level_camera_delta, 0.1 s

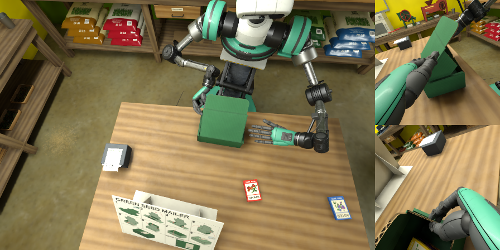R 45 879 461, 22 45 -87, -95 29 -10, 0, tips 16 37 124, 24 51 126, 7 54 126, -10 43 56, -22 42 51. L 362 848 336, -13 89 43, 97 20 -11, 28, tips 58 -103 75, 26 -138 103, 4 -152 103, -18 -144 99, -40 -119 89. Base. Camera 1778, -4 91 41, 100 4 0

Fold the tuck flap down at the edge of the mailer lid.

R500501500500500500499t504515495i497491497m499492496r500500500l500500500 L491499509505496499501t498499500i501495494m500499499r500499498l500496496 B500500500
